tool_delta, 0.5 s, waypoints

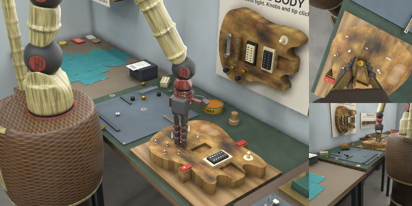R 85 791 1192, -1 100 0, 45 1 89, 19. Base. Camera 1695, -1 47 88, 100 2 0

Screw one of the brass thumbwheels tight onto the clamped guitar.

R500500501500500621481 B500500500
